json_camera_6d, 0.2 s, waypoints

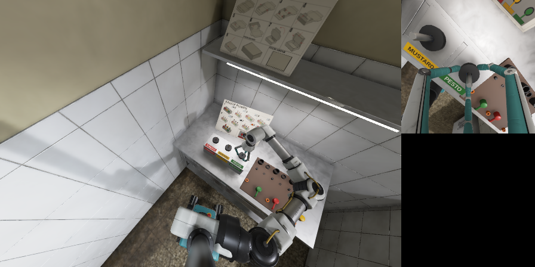R 312 166 1010, 1 53 85, 94 30 -19, 47, tips 0 -28 199, 28 16 199, -26 15 199. Base. Camera 1094, 0 -53 -85
{"arm": {"position": [0.312, 0.166, 1.010], "rotation": [0.353, -0.793, 0.497, 0.936, 0.296, -0.192], "gripper": 0.047, "thumb": [0.000, -0.028, 0.199], "index": [0.028, 0.016, 0.199], "middle": [-0.026, 0.015, 0.199]}, "base": [0.000, 0.000, 0.000]}

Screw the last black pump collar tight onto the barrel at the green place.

{"arm": {"position": [0.313, 0.166, 1.010], "rotation": [0.790, -0.521, 0.324, 0.613, 0.667, -0.424], "gripper": 0.032, "thumb": [0.000, -0.018, 0.196], "index": [0.013, 0.010, 0.196], "middle": [-0.013, 0.007, 0.196]}, "base": [0.000, 0.000, 0.000]}
